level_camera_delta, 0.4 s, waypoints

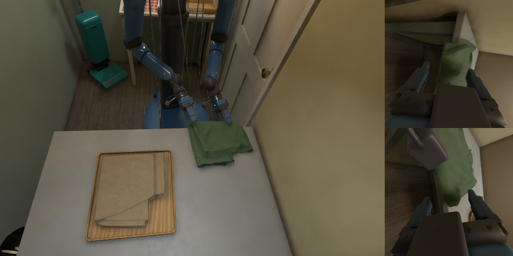R 94 909 677, 43 48 -76, 8 -86 -50, 85. L 286 933 697, 43 47 -77, 8 -87 -49, 85. Base. Camera 937, 9 82 56, 99 -10 0

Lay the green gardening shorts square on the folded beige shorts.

R507501473500496498500 L507496470501496498500 B501499500
